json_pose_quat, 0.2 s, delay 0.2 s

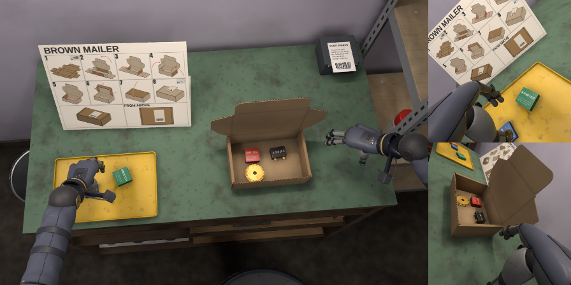R 524 -221 123, 6 7 -100, 63 77 9, 96, tips 15 -12 123, 24 105 124, 7 106 125, -10 40 66, -21 39 60. L 503 509 92, 0 -1 -100, -99 10 0, 51, tips 15 -14 124, 24 -80 126, 6 -80 126, -10 -40 67, -21 -39 59. Base. Camera 145 201 1266, 36 -3 -93, -8 -100 0
{"right": {"position": [0.524, -0.221, 0.123], "rotation": [0.015, 0.334, 0.941, 0.041], "gripper": 0.096, "thumb": [0.015, -0.012, 0.123], "index": [0.024, 0.105, 0.124], "middle": [0.007, 0.106, 0.125], "ring": [-0.010, 0.040, 0.066], "little": [-0.021, 0.039, 0.060]}, "left": {"position": [0.503, 0.509, 0.092], "rotation": [0.003, 0.670, -0.743, 0.003], "gripper": 0.051, "thumb": [0.015, -0.014, 0.124], "index": [0.024, -0.080, 0.126], "middle": [0.006, -0.080, 0.126], "ring": [-0.010, -0.040, 0.067], "little": [-0.021, -0.039, 0.059]}, "base": [0.000, 0.000, 0.000]}

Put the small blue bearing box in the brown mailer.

{"right": {"position": [0.525, -0.221, 0.123], "index": [0.024, 0.106, 0.124], "middle": [0.007, 0.107, 0.125]}, "left": {"position": [0.499, 0.550, 0.065], "rotation": [0.002, 0.713, -0.701, -0.003], "thumb": [0.015, -0.013, 0.124], "ring": [-0.010, -0.040, 0.066], "little": [-0.022, -0.039, 0.059]}}
